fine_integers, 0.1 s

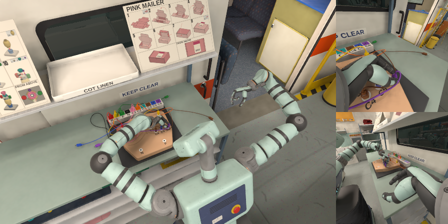R 432 -362 199, -51 57 -64, 74 67 0, 16, tips 13 19 104, 13 59 105, 5 37 62. L 545 1 84, -47 -58 -67, -87 45 22, 2, tips 9 -29 105, 13 -49 106, 5 -38 52. Base. Camera -134 322 1096, 58 -28 -76, -45 -90 -2
43194,-36158,19897,-9344,-21088,-4372,1610,1319,1939,10398,1326,5929,10504,478,3690,6195,54465,84,8426,13034,-19260,3028,161,885,-2915,10489,1320,-4866,10555,521,-3807,5248,0,0,0

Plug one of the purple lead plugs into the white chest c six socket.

43184,-36193,19887,-9345,-21078,-4370,1631,1328,1943,10374,1307,6008,10504,469,3693,6207,53716,-331,8479,13030,-19257,3020,0,1387,-4413,10062,1529,-3487,10010,519,-3791,5260,2,-2,-1
